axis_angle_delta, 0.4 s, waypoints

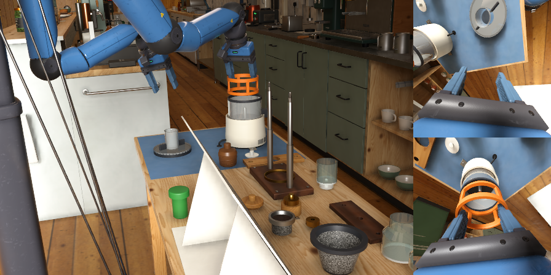R 654 30 232, 28 19 -94, -55 84 0, 69. L 457 216 204, 34 0 -94, -60 77 -22, 67. Base. Camera -247 -1242 524, 48 82 -30, 85 -52 -5

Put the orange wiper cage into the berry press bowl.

right position: 0.7 0.4 -0.3; rotation: 0.28 -0.96 0.01 0.4; gripper: 7.2
left position: 0.0 -0.1 0.1
base: 0.0 0.0 0.0
